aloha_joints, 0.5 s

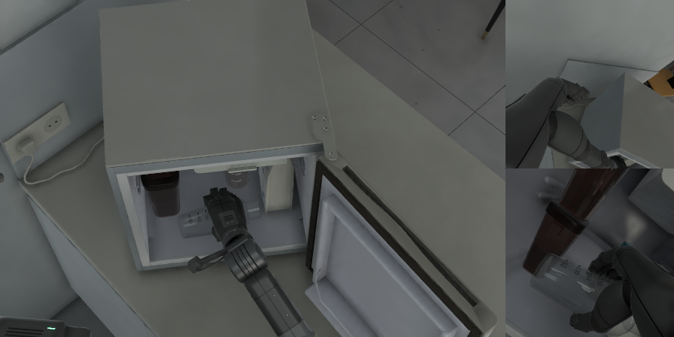R joints 28 52 -26 115 41 -48 24, 528 -229 172, 41 19 -89, 85 29 45, 62, tips 16 6 125, 21 82 125, 4 83 126, -13 85 122, -28 90 109. L joints 137 47 -67 107 -88 94 -46, 375 129 656, 47 -75 -46, -76 -61 21, 96, tips 15 12 123, 21 -106 124, 4 -106 125, -13 -107 122, -28 -104 102. Torso joints 322. Camera -353 -363 1852, 52 3 -86, 4 -100 -1
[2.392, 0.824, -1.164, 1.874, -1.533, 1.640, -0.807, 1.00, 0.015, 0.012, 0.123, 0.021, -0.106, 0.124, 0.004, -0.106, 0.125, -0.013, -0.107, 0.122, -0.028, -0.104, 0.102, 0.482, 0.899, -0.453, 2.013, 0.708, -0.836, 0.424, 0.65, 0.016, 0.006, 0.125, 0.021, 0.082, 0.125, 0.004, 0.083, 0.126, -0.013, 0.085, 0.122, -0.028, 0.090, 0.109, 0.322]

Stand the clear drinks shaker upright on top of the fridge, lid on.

[2.392, 0.824, -1.164, 1.875, -1.533, 1.639, -0.807, 1.00, 0.015, 0.012, 0.123, 0.021, -0.106, 0.124, 0.004, -0.106, 0.125, -0.013, -0.107, 0.122, -0.028, -0.104, 0.102, 0.424, 1.199, -0.276, 2.267, 0.882, -0.840, 0.442, 0.49, 0.014, 0.033, 0.122, 0.020, 0.068, 0.123, 0.004, 0.074, 0.123, -0.012, 0.082, 0.122, -0.027, 0.090, 0.109, 0.322]
